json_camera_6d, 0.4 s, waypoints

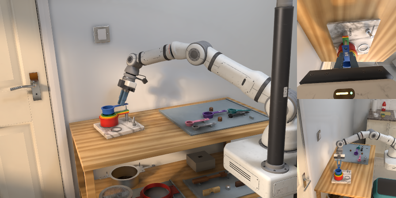R -140 19 1592, -32 94 6, 47 22 -85, 19. Base. Camera 571, -6 -96 -27
{"arm": {"position": [-0.140, 0.019, 1.592], "rotation": [0.820, 0.247, 0.516, 0.473, 0.217, -0.854], "gripper": 0.019}, "base": [0.000, 0.000, 0.000]}

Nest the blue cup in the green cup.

{"arm": {"position": [-0.139, 0.035, 1.596], "rotation": [0.824, 0.244, 0.511, 0.468, 0.216, -0.857], "gripper": 0.011}, "base": [0.000, 0.000, 0.000]}
